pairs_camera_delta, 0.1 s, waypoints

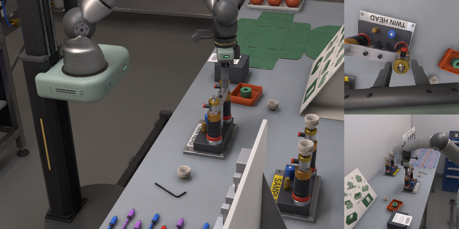R 164 -107 1794, 4 87 50, 2 -50 87, 40. Base. Camera 999, -4 -86 -50

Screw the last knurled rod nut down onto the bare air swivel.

position x=-1 y=+0 z=+0 rotation rx=-1.1 ry=-25.1 rz=-14.5 | base forward=+0 left=+0 turn_left=+0.0
